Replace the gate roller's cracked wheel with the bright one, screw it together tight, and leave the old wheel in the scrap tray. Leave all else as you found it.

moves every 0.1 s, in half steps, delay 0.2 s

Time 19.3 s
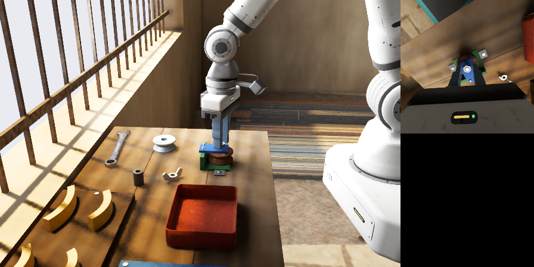C524 R510602464500600500446500416026e573475457

R500500500500618500500
R500500500500618500500
R500500500500618500500
R500500500500618500500
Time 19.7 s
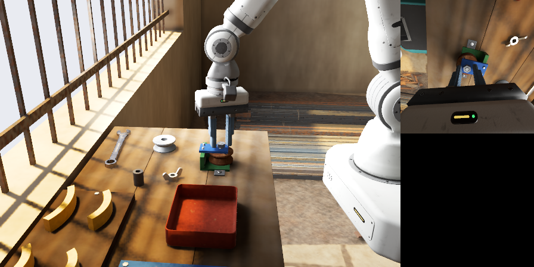C524 R510602464500600500401500489026e573475457

R500500500500620500500
R500500500498620501500
R500498500498618501500
R500498500500618500500
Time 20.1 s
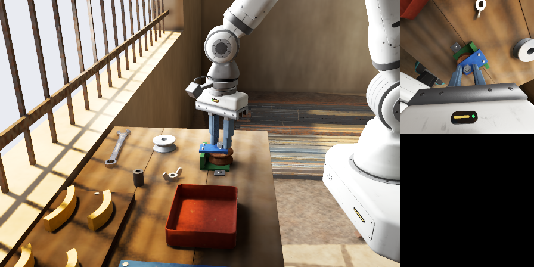C524 R510602464500600500422500563026e573475457

R500500500500618500500
R500500500500618500500
R502500499500618500500
R500500500498618501500
